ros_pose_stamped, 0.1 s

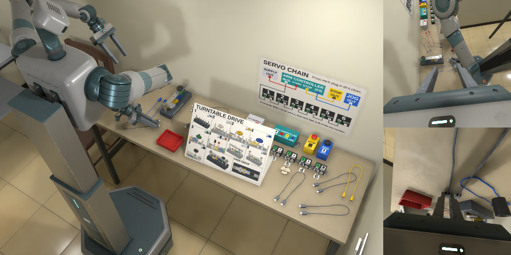R 414 -51 17, 38 -58 -72, 84 55 0, 14. L 452 127 403, 0 -57 -82, -100 0 0, 60. Base. Camera -555 -1052 1528, 52 40 -75, 54 -84 -8
right_pose: {position: {x: 0.4139, y: -0.0506, z: 0.0170}, orientation: {x: 0.440, y: 0.816, z: -0.178, w: 0.331}}
right_gripper: {position: 0.0139}
left_pose: {position: {x: 0.4523, y: 0.1269, z: 0.4026}, orientation: {x: 0.676, y: -0.674, z: 0.210, w: 0.212}}
left_gripper: {position: 0.0604}
base: {forward: 0.0000, left: 0.0000, turn_left: 0.000}

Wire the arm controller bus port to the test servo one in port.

right_pose: {position: {x: 0.4133, y: -0.0513, z: 0.0192}, orientation: {x: 0.439, y: 0.816, z: -0.178, w: 0.329}}
right_gripper: {position: 0.0000}
left_pose: {position: {x: 0.4525, y: 0.1267, z: 0.4026}, orientation: {x: 0.676, y: -0.675, z: 0.209, w: 0.211}}
base: {forward: -0.0001, left: -0.0001, turn_left: 0.000}
